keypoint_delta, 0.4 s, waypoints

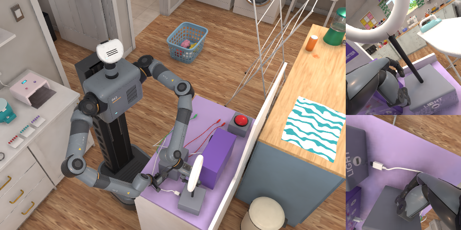R -33 1524 788, 69 22 69, -23 97 -9, 0, tips 32 40 81, 23 42 122, 6 44 75, -13 40 67. L 109 1443 696, 19 97 -17, -93 23 28, 16, tips 17 -24 107, 26 -68 109, 6 -44 75, -13 -40 67. Base. Camera 2421, 0 78 63, 100 -1 0

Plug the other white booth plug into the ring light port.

R500501501500500501500500501t497501498i501517506m500499501r500500500 L503500502499501500499501500t500500500i500500500m500500500r500499500 B500500502
